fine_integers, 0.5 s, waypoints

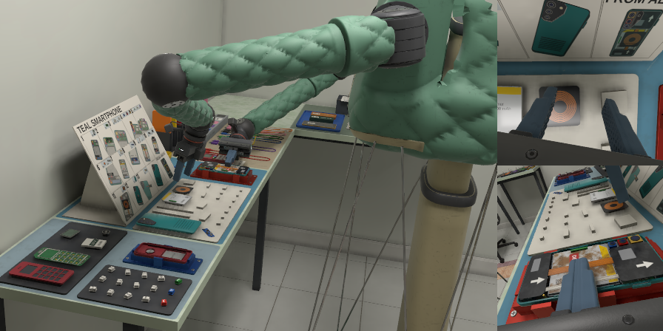R 567 -167 45, -1 95 -30, 100 1 0, 0. L 666 24 53, 27 -6 -96, -22 -97 0, 54. Base. Camera 93 1714 723, 20 -92 -33, -97 -23 7
56654,-16664,4524,-14204,-14400,-10432,0,66604,2352,5334,30604,-3461,4344,5399,0,0,0

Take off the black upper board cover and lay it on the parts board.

56441,-16706,3237,-14491,-14622,-10180,0,65638,-2728,5709,29202,-8885,3483,5399,-7,3,4
